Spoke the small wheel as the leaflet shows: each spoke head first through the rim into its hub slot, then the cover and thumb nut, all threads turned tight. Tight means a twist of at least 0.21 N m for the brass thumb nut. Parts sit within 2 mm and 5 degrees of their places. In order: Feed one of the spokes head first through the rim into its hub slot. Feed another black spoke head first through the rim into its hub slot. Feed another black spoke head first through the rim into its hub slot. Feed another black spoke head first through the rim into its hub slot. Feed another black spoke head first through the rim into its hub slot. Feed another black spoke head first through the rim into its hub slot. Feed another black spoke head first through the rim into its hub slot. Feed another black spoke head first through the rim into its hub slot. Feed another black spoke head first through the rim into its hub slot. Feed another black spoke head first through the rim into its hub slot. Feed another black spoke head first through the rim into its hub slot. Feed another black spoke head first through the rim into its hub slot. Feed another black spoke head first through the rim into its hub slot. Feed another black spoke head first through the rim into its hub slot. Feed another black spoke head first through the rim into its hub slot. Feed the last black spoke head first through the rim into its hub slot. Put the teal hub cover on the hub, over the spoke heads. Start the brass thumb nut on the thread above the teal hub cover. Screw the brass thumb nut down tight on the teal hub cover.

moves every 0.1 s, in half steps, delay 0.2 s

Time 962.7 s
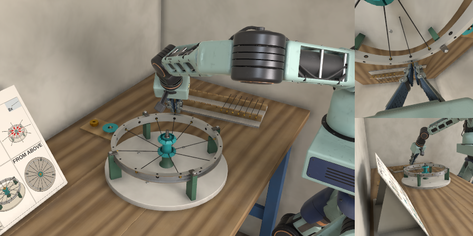C531 R504658532509580559401501514005e538569420

R500500500500500500510
R500500500500500500507
hold
hold
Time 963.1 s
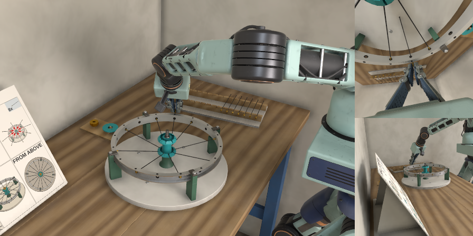C531 R504658532508580559401500514011e538569420

R499498496
R497488479
R494480462502500498500e521508464
R493494449e522520456
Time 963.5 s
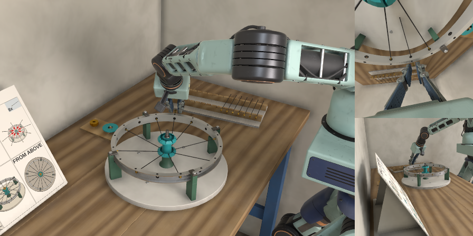C531 R503657530508581559401500514013e539568419

R494518447
R494538455502502500500
R495548470
R498548491502500498500
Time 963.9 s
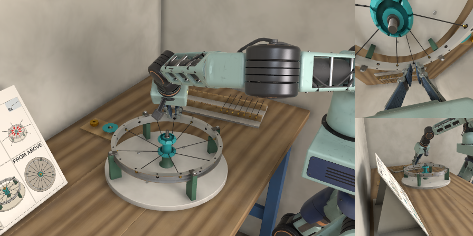C531 R502658520509580560401501514013e543572412

R502540511
R502524511
R501508504
hold
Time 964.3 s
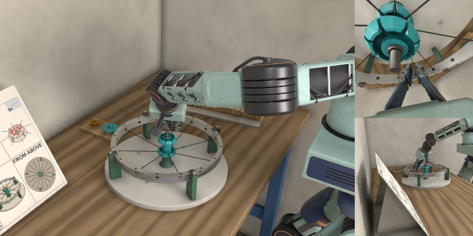C531 R502668519510578561401501514013e542579410

hold
R500500500500500500487
hold
hold
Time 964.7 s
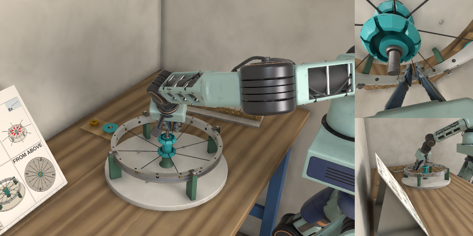C531 R502668519509579561401501514013e542579410

hold
hold
hold
hold
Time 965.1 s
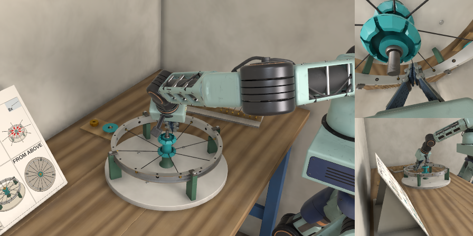C531 R502668519509579561401501514000e542579410

hold
R500498500496500501500
R500496498491500502500
R500494498483500502500
R500494498477500503500
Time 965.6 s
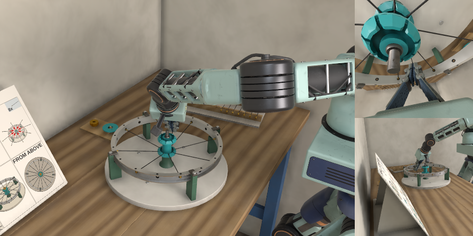C531 R502668519509580559401501514000e542578411

R500492498470500505500
R500490498464500504500e487424575
R500490500462500506500
R500490500462500506500
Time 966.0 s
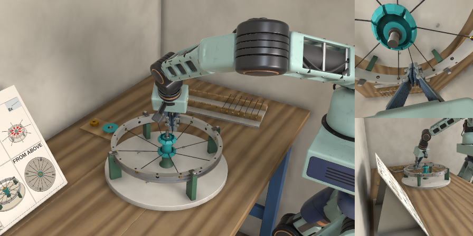C531 R502667519506590543401500514000e539565421

R500488500462500506500
R498488500462500506500
R500488502462500506500
R501488504464500506500
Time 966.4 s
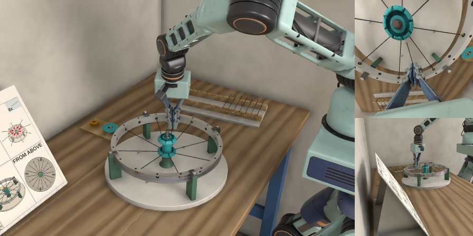C531 R502664519502599512401501513000e537549445

R501490504464500504500
R500490502466500505500e493502574
R499490496472500504500
R498492489481500504500
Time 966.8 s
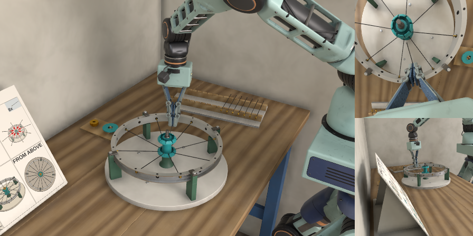C531 R502661519499599485401501513000e536546463

R497492485
R498496483
R499496479
R498498481502500498500
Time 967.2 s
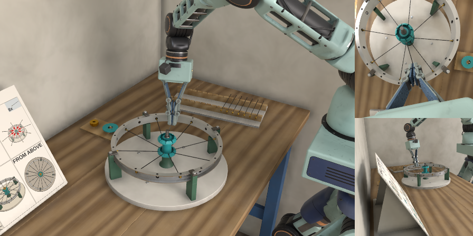C531 R502660516497597477401500513000e537545466

R498504489509500498500
R497506493511500498500
R499504496506500499500
hold
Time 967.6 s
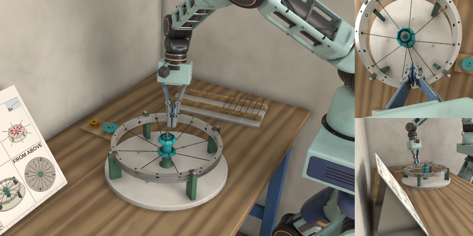C531 R501660514498598483401500513000e537544461

hold
R499502496500500500510
R499502496500500500506
hold
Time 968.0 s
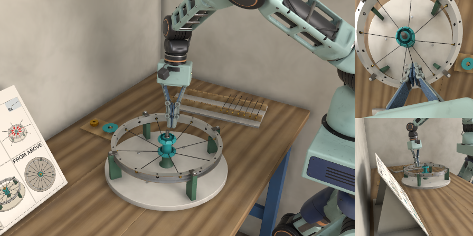C531 R501660514498599483401500513004e538544460

hold
R501492504502498500500
R505478507502494500500
R512466519502478502500
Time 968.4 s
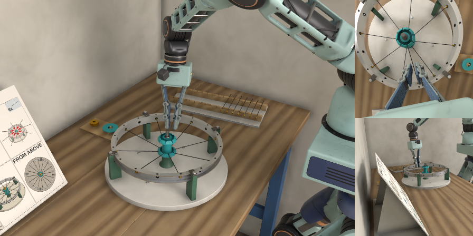C531 R501660514498599483401500513012e538544460

R525464536503454507500
R538470550504434509500e522472532
R543482553506422510500e521476535
R543492555506416510500e521476542
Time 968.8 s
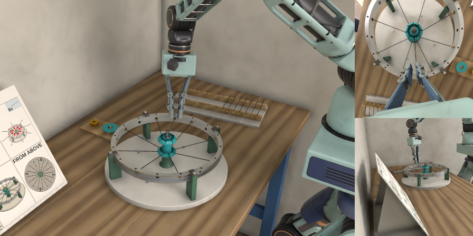C531 R505653519498599485401496488012e541539463

R545496555506414510500e522478546
R545498553506414510500e523480544
R544500551506416508500
R542504551507416506500
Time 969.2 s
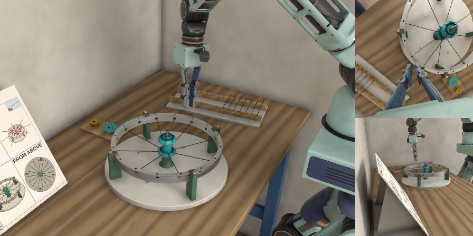C531 R516651533498599488435490425012e547533475

R542508551507416506500
R543510553507414506500
R544512551505416505500e523494544
R544514549505416505500e521498544
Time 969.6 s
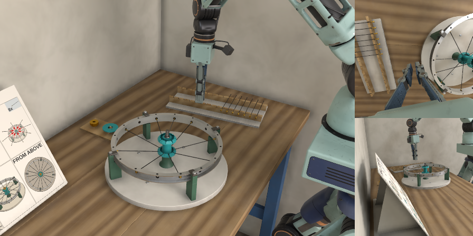C531 R526653545499600492494492400012e553530485

R542516551505414503500
R542516551505416503500
R542518551506416501500
R540524548506418501500
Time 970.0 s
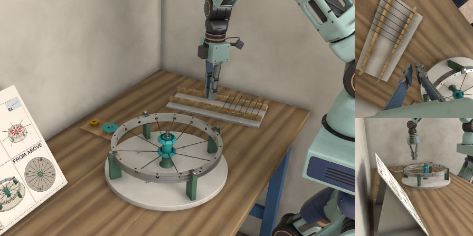C531 R534656554500600495549496413012e556530493

R537536543506424501500
R529542533504444501500e510518539
R514538518502470500500
R505528507502488500500
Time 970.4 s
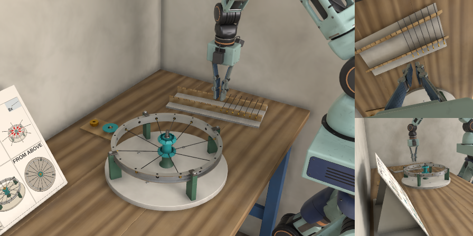C531 R543664565501600498591499458012e562532507

hold
R500502498
hold
hold
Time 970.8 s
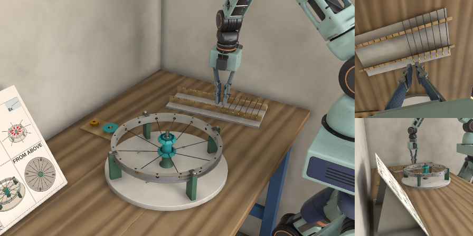C531 R544668566500600499593499463012e562534509

R500516500
R500532500
R500534502
R500526502
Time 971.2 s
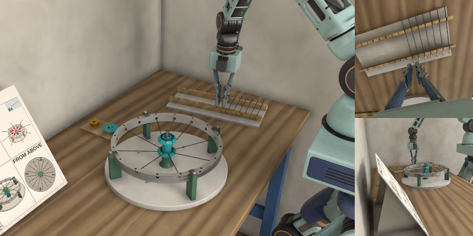C531 R544670566500600499593499463012e562535509

R500522498
R503518497
R502510498
hold
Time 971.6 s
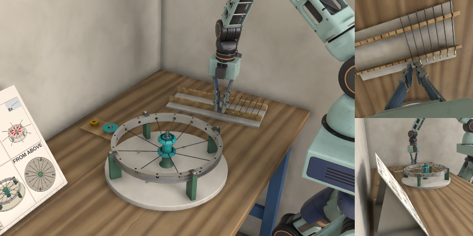C531 R544676566501600499593499463012e560538512

hold
R500498502500500500488
hold
R500500500
hold
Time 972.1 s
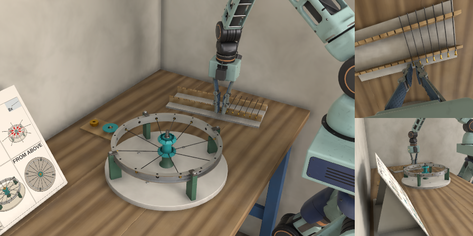C531 R544676566500600499593499463006e560539513

hold
hold
hold
hold
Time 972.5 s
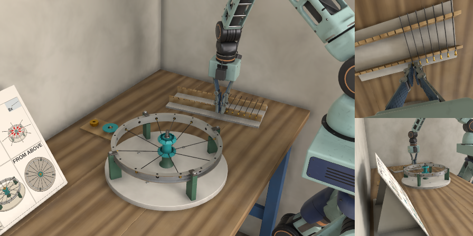C531 R544676566500600499593499463005e560539513

R502494500
R498484500
R484464500502510500500
R461448499503524503500
R423446497505546505500e467490447
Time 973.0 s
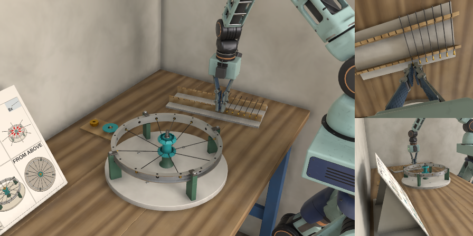C531 R544674566500600499592500462005e561538512

R390450495506566508500
R372458493506574510500
R368462494506578512500
R367466496505580513500
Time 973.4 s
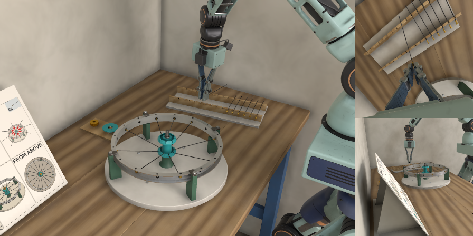C531 R521661565496600505565507424005e552536499

R366466494504582517500e448542451
R370468493502580519500e451546456
R368468493501580521500
R370472493501578521500
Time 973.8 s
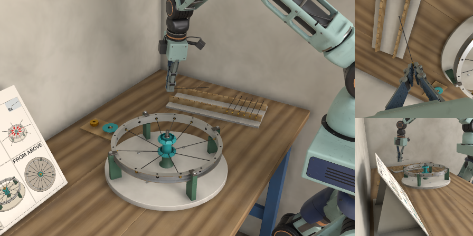C531 R495654564491599512515513402005e543543490

R370476493499580522500
R370476485498582526500
R385480476498578526500
R421490457499564522500
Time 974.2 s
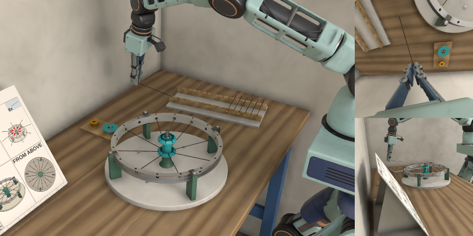C531 R466648562487597519455511411005e533556485

R467508447498544516500
R497518460500522510500e493494449
R507524477499508504500
R507518489
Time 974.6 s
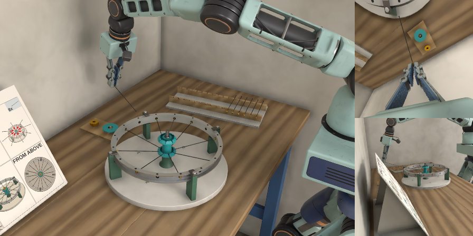C531 R453648552482595525421501438005e528564475

hold
R502498500
hold
R502502500
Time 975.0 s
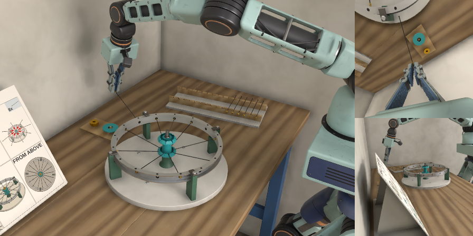C531 R453650550482595525421501439005e528564473

R503504495
R507504487
R511504486
R514506485
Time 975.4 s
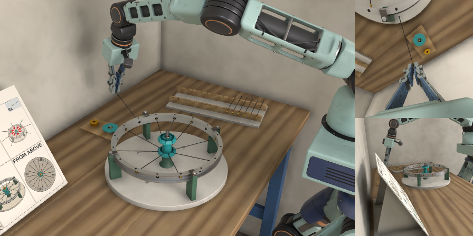C531 R454651549482595525421500439005e528563472

R511508486
R509506488
hold
R501500496
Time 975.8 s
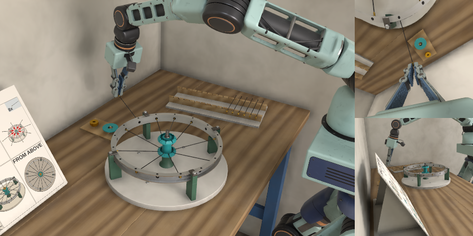C531 R457652546482595525421500439005e529560469

hold
hold
R512500482505500503500
R527500463512500509500
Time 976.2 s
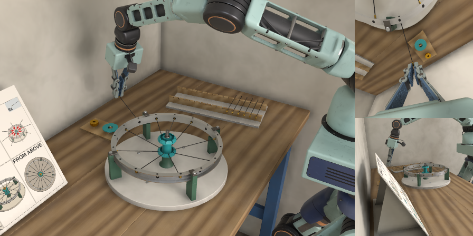C531 R457652546482595525421501439005e529560468

R539502447517500514500
R544510440519502515500
R547520437522502513500e534466413
R544524440522500513500e533474428
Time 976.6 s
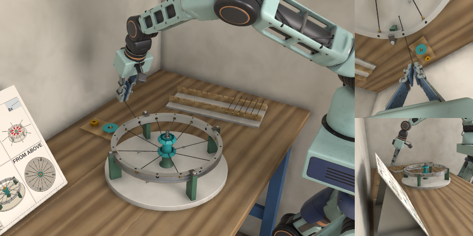C531 R463653537473590533421499439005e533552457

R537522455518500512500e525478454
R528518469513502507500e517484479
R513512487505502503500e506494493
R503504497e501502496
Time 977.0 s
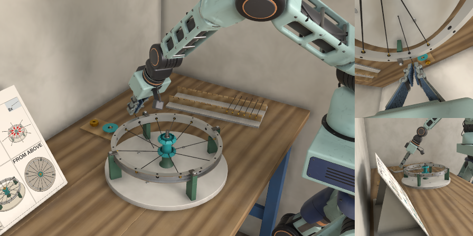C531 R472657526465581546421500439005e540545443

R500500500
hold
R500500500500500500510
R500500500500500500507
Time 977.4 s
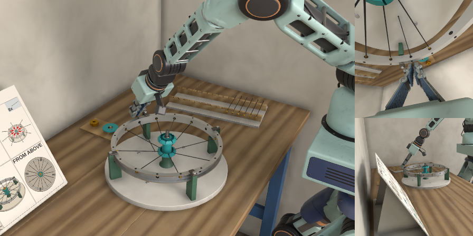C531 R473658524464581547420500440005e541544442

hold
hold
R500498498
R512488484
R524480468502500500500
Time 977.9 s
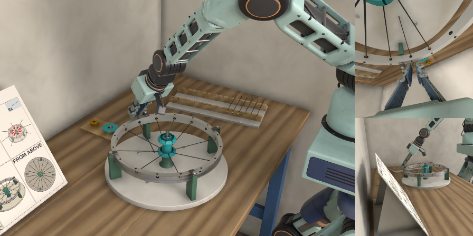C531 R473658524464580547420500440013e541544442

R530494458
R532518458502500500500
R529538463502500500500
R520548474
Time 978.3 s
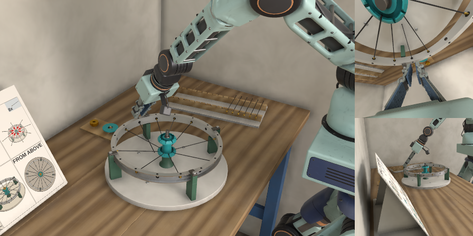C531 R478657517464580548420500439013e547540437

R506550493502500502500
R494542509
R492524508
R496508501
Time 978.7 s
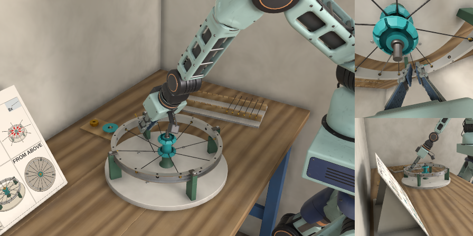C531 R482666513463579549420500439013e544540442

hold
hold
R500500500500500500487
hold
